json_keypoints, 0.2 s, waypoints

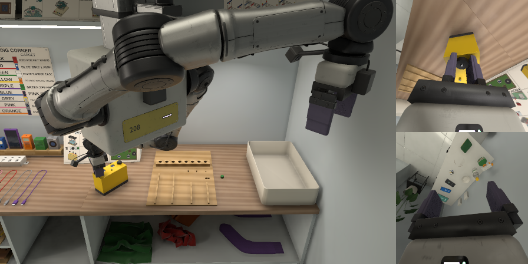R 577 33 723, 0 0 -100, 0 100 0, 94. L -376 17 118, 0 0 -100, -97 25 0, 23. Base. Camera 735 -486 944, -60 64 -47, 72 69 2
{"right": {"points": [576.9, 32.9, 843.0, 576.8, -24.0, 722.9, 576.9, 90.0, 723.0]}, "left": {"points": [-376.2, 16.6, 237.8, -397.4, 22.0, 117.9, -355.6, 11.1, 117.8]}, "base": [0.0, 0.0, 0.000]}

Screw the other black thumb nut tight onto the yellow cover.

{"right": {"points": [577.2, 32.7, 843.0, 577.2, -24.2, 723.0, 577.3, 89.8, 723.1]}, "left": {"points": [-376.0, 16.6, 236.8, -403.6, 24.5, 116.7, -347.6, 9.1, 116.9]}, "base": [-0.1, -0.2, 0.000]}
